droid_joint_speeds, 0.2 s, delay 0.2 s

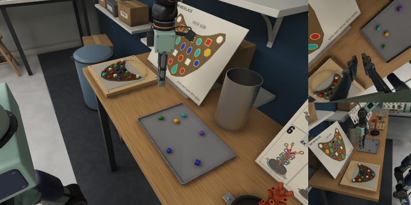R joints -26 40 -19 100 18 44 28, 530 106 100, 0 1 -100, -50 -86 -1, 18. Torso joints 400. Base. Camera 163 -380 489, 44 64 -63, 83 -56 2

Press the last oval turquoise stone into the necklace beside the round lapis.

[0.09, 0.06, -0.15, 0.02, 0.18, -0.02, 0.39, 0.87, 0.000, 0.000, 0.000, 0.00]
